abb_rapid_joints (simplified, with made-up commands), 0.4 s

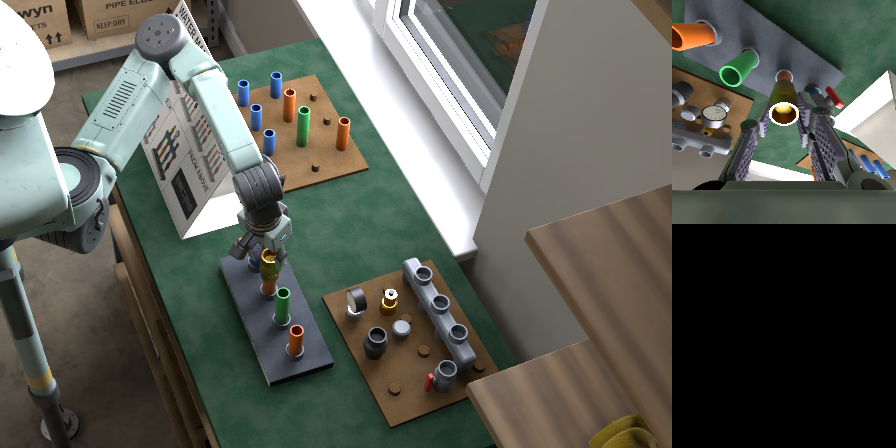R joints -47 108 77 135 78 91 62, 562 -111 896, 16 9 -98, -48 88 0, 33. Torso joints 611. Base. Camera 121 -1113 2431, 30 53 -79, 91 -40 8
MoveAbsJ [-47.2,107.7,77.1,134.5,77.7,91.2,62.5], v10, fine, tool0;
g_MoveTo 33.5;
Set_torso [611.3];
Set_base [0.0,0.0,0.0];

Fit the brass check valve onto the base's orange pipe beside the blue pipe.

MoveAbsJ [-47.1,107.7,77.1,134.2,77.2,91.4,62.7], v10, fine, tool0;
g_MoveTo 46.7;
Set_base [-0.2,0.2,0.0];
